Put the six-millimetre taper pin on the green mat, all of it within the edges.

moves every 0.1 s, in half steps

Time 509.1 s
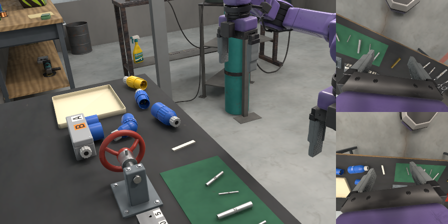C527 R539584475500600500558500419094e582566537 L566596372500600500558500419094e647521360

R500500500500500500488
R489506493497502506500
R470514479491504517489
R445524461484506529500
R422534447478506540488
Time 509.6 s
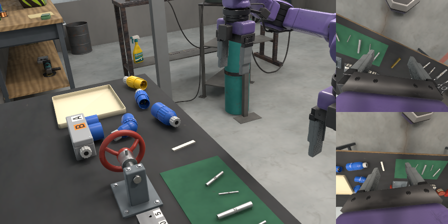C527 R534587471492600496556501417059e582566537 L566596372500600500558500419094e647521360

R405540438474506546500
R397542433474506550488
R394542431473506552500
R393542431473508552489
R394542431471508552500
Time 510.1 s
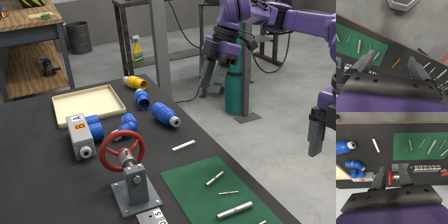C527 R515595459462591482551504414036e581567537 L566596372500600500558500419094e647521360

R395542433471508552500
R416534445476506542500
R447520463
hold
R491502493495500508500
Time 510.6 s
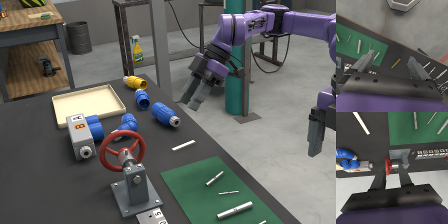C527 R502600451443578473547504412036e579569535 L566596372500600500558500419094e647521360

R496502496497500506488e504496500
R473510484493502513500
R445522465486504525500
R418534451479508536500e472520476
R407540440476508544500e465534467 Le502504500
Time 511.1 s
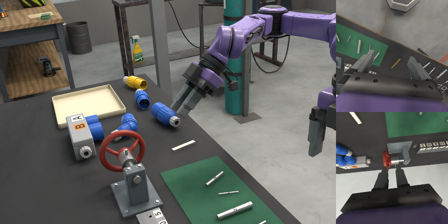C527 R494604446433568470544504410024e577569533 L566597372500600500558500419094e647521360

R403540438474508548500e463546461
R403540436474508550500
R409538440472508550500
R420532445474506550500e466566449
R443518439476500542500e480588452
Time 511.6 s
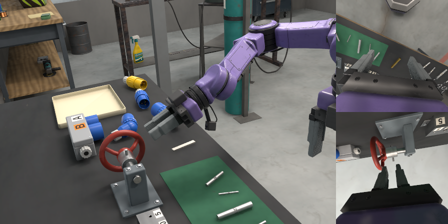C527 R477610436416541466538502408024e570579525 L566596372500600500558500419094e647521360

R460514456483500533500e500616458
R473512486488504519500e515610471
Re519580486
hold
hold
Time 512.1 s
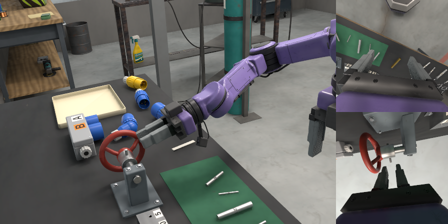C527 R472612432411526464537500407024e570595519 L566596372500600500558500419094e647521360

R498500504
hold
hold
R488506497
R469514491e492526471
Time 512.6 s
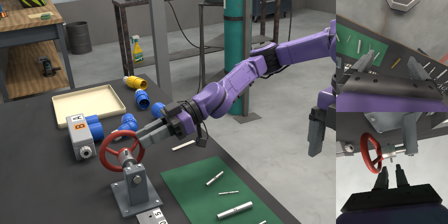C527 R471612432410526464537500407024e571596519 L566596372500600500558500419094e647521360

R455518486e489534459
R449520484e488536453
R455514486e489526459
R467508489e491518467
R481504492e494510479
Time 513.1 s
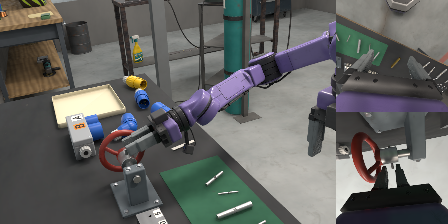C527 R462616429410526464537500407024e569602511 L566596372500600500558500419094e647521360

R490502495e497506488
R494502497e499504494
Re498502496
hold
R500498500500500500476
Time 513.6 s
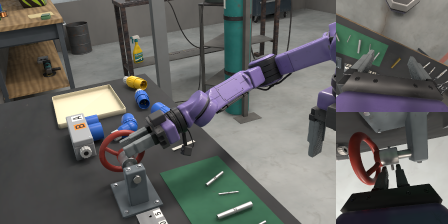C527 R461616429410526464537500407024e568603510 L566597372500600500558500419094e647521360

hold
hold
hold
hold
R500494504
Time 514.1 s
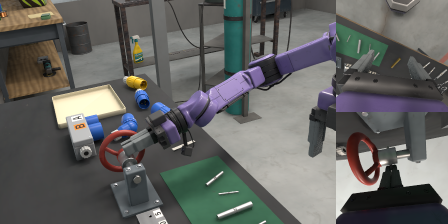C527 R462616428410526464537500407006e568603510 L566596372500600500558500419094e647521360

R500486504
R500468504e491476507
R500446504e487460513
R500422504e483446515
R499412506e483438517
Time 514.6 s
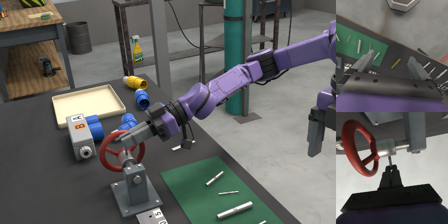C527 R462609428410526464537500407006e566598511 L566596372500600500558500419094e647521360

R500428504e485446513
R500456504e491464509
Re496482506
hold
hold
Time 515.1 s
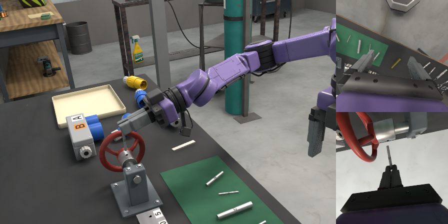C527 R461602429410526465537500407006e565591513 L566597372500600500558500419094e647522360

hold
hold
hold
R512502503505500486500e496474506
R527504508513500471500e493454511
R547510512518500457500e493440515
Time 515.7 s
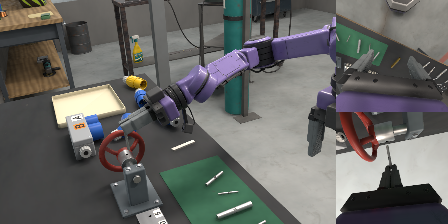C527 R463602429412534466537500407006e564589513 L566596372500600500558500419094e647521360

R561518515520500450500e497448516
R569528512521500448500e497466508
R572538508521500446500
R570546502521498446500
R566552500523498446500
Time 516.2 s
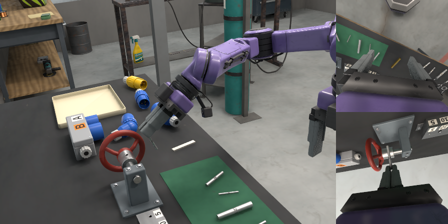C527 R475607431427562471536500407006e563582515 L566596372500600500558500419094e647521360

R560558497523498446500
R556562497523500446500
R553564494521500448500
R549566494521500448500e480514450
R545568496521500448500
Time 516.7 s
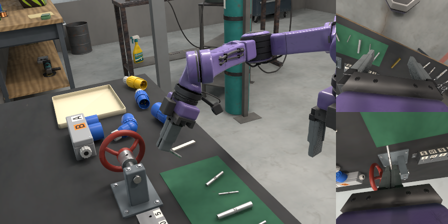C527 R486620431456588482537500407006e560582508 L566596372500600500558500419094e647521360

R543570496521500448500
R536570497521500448500
R534570497521500448500
R530568499521500448500
R526566500523500448500e486512410
